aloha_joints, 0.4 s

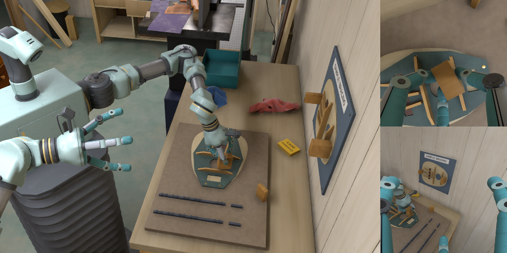R joints 83 28 -49 139 -150 72 -37, 408 69 460, 46 88 -7, 82 -46 -33, 142, tips 0 -82 147, 71 41 147, -71 41 147. L joints 87 88 -94 125 -143 94 -29, 396 489 97, 29 21 -93, 74 -66 8, 27, tips 0 28 147, 14 -11 144, -15 -11 144. Torso joints 391. Base. Camera 962 -255 1033, -54 54 -65, 71 71 0
[1.511, 1.528, -1.638, 2.174, -2.498, 1.640, -0.500, 0.19, 0.000, 0.028, 0.147, 0.014, -0.011, 0.144, -0.015, -0.011, 0.144, 1.444, 0.484, -0.852, 2.427, -2.619, 1.248, -0.642, 1.00, 0.000, -0.082, 0.147, 0.071, 0.041, 0.147, -0.071, 0.041, 0.147, 0.391, 0.000, 0.000, 0.000]

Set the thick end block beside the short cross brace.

[1.453, 1.497, -1.659, 2.337, -2.622, 1.568, -0.507, 0.08, 0.000, 0.014, 0.142, 0.015, -0.001, 0.142, -0.017, -0.003, 0.143, 1.444, 0.483, -0.853, 2.427, -2.620, 1.249, -0.642, 1.00, 0.000, -0.082, 0.147, 0.071, 0.041, 0.147, -0.071, 0.041, 0.147, 0.391, 0.000, 0.000, 0.000]
